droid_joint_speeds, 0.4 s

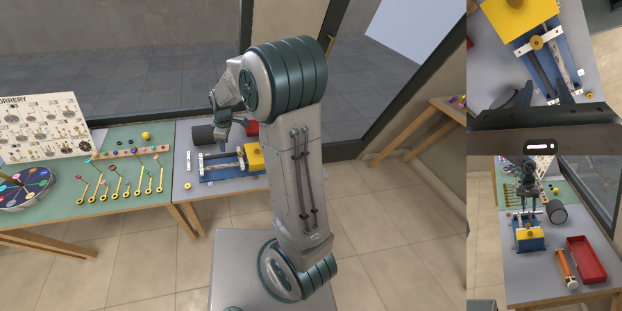R joints -30 25 -6 107 4 48 122, 494 203 141, 0 1 -100, -98 18 1, 43. Torso joints 490. Base. Camera -2 152 694, 62 2 -78, 2 -100 0

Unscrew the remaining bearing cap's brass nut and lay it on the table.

[0.09, 0.01, -0.26, 0.29, 0.18, -0.28, 0.94, 0.61, 0.001, 0.000, 0.000, 0.000]
